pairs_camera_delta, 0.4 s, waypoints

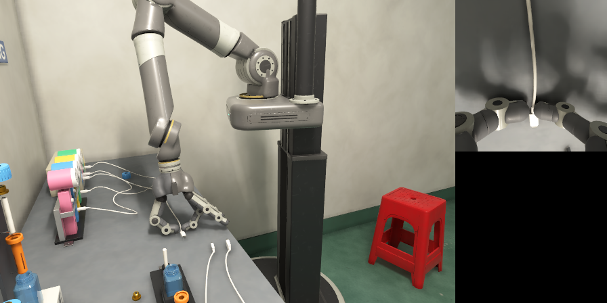R -133 224 885, 13 98 13, 96 -16 23, 4, tips 0 -15 157, 30 125 157, 0 13 160, -30 124 157. Base. Camera 462, -4 -96 -28

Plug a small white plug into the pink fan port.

position x=+2 y=+2 z=-1 rotation rx=+0.0 ry=+0.0 rz=-0.2 grip=-4 thumb thumb_x=+0 thumb_y=+5 thumb_z=+1 index index_x=+0 index_y=+0 index_z=+0 middle middle_x=+0 middle_y=-7 middle_z=+0 ring ring_x=+0 ring_y=+0 ring_z=+0 | base forward=+0 left=+0 turn_left=+0.0
